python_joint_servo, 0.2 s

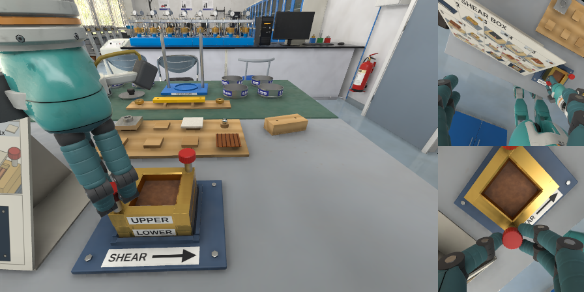R joints 89 30 -77 101 84 -85 -113, 385 14 98, 0 -1 -100, -93 -36 0, 17, tips 0 -18 145, 12 17 147, -12 17 146. L joints 114 56 -67 70 -74 114 -46, 504 206 425, 0 0 -100, 0 -100 0, 126, tips 0 75 145, 12 -74 147, -12 -74 147. Torso joints 482. Base. Head -25 33. Camera 189 -38 258, 76 -35 -54, -42 -91 0
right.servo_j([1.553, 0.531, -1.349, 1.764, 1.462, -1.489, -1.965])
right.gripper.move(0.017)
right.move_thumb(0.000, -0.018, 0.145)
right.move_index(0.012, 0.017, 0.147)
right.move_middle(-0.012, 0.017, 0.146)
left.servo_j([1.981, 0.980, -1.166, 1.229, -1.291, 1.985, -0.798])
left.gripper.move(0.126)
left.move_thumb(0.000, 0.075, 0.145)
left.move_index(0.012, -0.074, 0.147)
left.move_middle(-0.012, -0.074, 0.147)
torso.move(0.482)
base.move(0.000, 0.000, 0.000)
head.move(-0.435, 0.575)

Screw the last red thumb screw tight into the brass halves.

right.servo_j([1.539, 0.528, -1.334, 1.769, 1.447, -1.509, -1.474])
right.gripper.move(0.002)
right.move_thumb(0.000, -0.010, 0.142)
right.move_index(0.012, 0.011, 0.145)
right.move_middle(-0.012, 0.012, 0.145)
